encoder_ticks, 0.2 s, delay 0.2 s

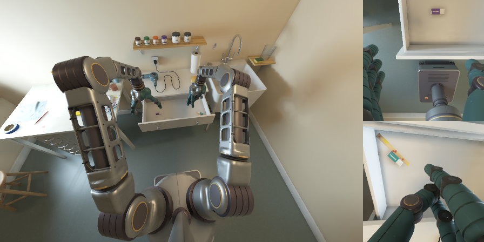R joints 8 60 1 62 -16 57 -94, 858 -257 186, -1 13 -99, -9 99 13, 0, tips 0 41 221, 37 14 249, 0 57 250, -37 15 249. L joints -11 46 -14 85 -13 51 99, 771 195 280, 0 0 -100, 0 -100 0, 202, tips 0 120 232, 37 -117 234, 0 -117 234, -37 -117 234. Torso joints 81. Camera 49 -11 1117, 54 -8 -84, -14 -99 0
2139,2730,2058,2756,1868,2701,975,0,0,41,221,37,14,249,0,57,250,-37,15,249,1922,2570,1885,3012,1904,2630,3174,202,0,120,232,37,-117,234,0,-117,234,-37,-117,234,81

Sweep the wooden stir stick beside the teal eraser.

done
